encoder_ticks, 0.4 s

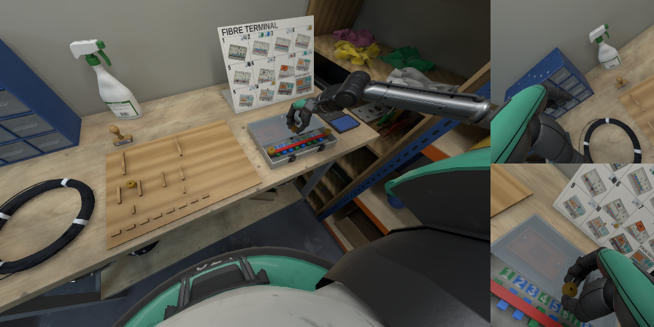R joints 56 87 -66 118 65 -46 31, 455 -331 963, -1 2 -100, 99 17 0, 17, tips 15 32 124, 23 64 125, 6 65 125, -10 41 57, -21 40 52. L joints 93 86 -40 117 89 -105 37, 361 378 1301, 0 -1 -100, -99 -16 0, 96, tips 15 12 123, 21 -106 124, 4 -106 125, -13 -107 122, -28 -104 102. Torso joints 318. Base. Head -18 52. Camera 95 -23 1363, 54 -19 -82, -30 -95 2
2684,3036,1298,3395,2784,1528,2398,17,15,32,124,23,64,125,6,65,125,-10,41,57,-21,40,52,3109,3025,1589,3374,3059,848,2465,96,15,12,123,21,-106,124,4,-106,125,-13,-107,122,-28,-104,102,318,0,0,2048,1848,2639

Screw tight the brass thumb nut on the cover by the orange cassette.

2737,2902,1260,3436,2514,1121,3038,3,16,38,123,23,60,124,6,60,123,-10,43,56,-21,41,51,3109,3026,1589,3375,3060,849,2464,96,15,12,123,21,-106,124,4,-106,125,-13,-107,122,-28,-104,102,318,0,0,2048,1848,2639
